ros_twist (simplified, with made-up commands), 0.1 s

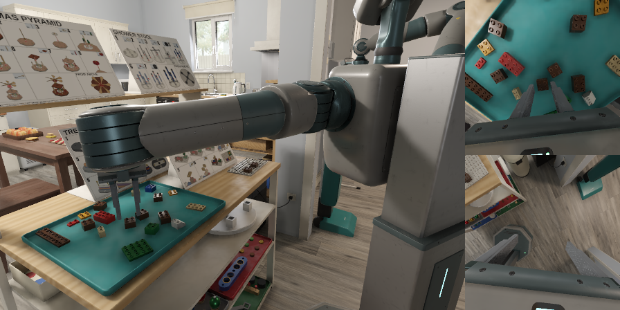R 460 -388 305, 0 0 -100, 0 -100 0, 128. L 359 661 51, 1 0 -100, -2 -100 0, 44. Base. Camera -431 671 458, 87 -40 -30, -42 -91 -1

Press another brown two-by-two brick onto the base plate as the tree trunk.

right_twist: {linear: {x: 0.000, y: 0.000, z: 0.000}, angular: {x: 0.00, y: 0.00, z: 0.00}}
right_gripper: {position: 0.128}
left_twist: {linear: {x: 0.000, y: 0.000, z: 0.000}, angular: {x: 0.00, y: 0.00, z: 0.00}}
left_gripper: {position: 0.044}
cmd_vel: {linear: {x: 0.000, y: 0.000}, angular: {z: 0.00}}
